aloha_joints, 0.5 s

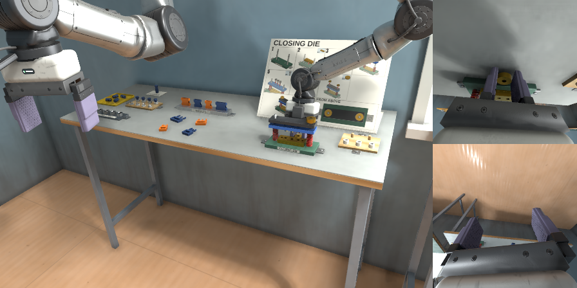R joints 29 -10 16 88 -18 -113 -17, 547 -257 1118, 0 0 -100, 0 -100 0, 94. L joints 6 34 -112 94 -23 -61 -84, -9 156 821, 21 -9 -97, 40 92 0, 28. Torso joints 644. Base. Camera 968 80 1304, -87 -18 -47, -16 98 -8
[0.100, 0.591, -1.961, 1.645, -0.396, -1.072, -1.461, 0.29, 0.507, -0.183, 0.285, 1.532, -0.319, -1.968, -0.297, 1.00, 0.644, 0.000, 0.000, 0.000]

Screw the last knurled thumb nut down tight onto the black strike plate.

[0.115, 0.603, -1.979, 1.689, -0.390, -1.102, -1.458, 0.00, 0.507, -0.183, 0.285, 1.532, -0.320, -1.970, -0.297, 1.00, 0.643, 0.000, 0.000, 0.000]
